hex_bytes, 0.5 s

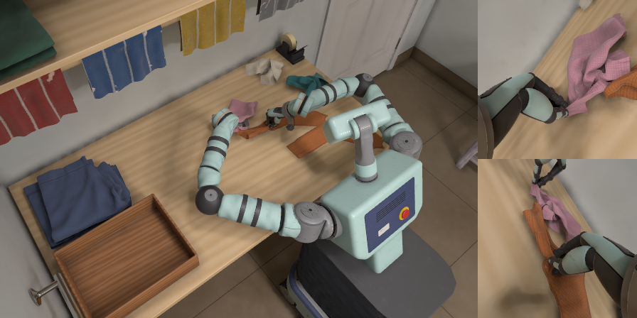R 151 1237 999, -2 100 1, -83 -2 55, 0, tips 19 44 101, 20 55 108, 4 32 99. L -57 1224 959, 0 100 1, 42 1 -91, 0, tips 11 -29 104, 18 -39 104, 4 -40 105. Base. Camera 2052, 1 83 56, 100 -2 0

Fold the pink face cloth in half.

800800800800800800FFF8008008008008008008008008007FC8127FA7FF815806FFF80080080080080080080280E804800800800
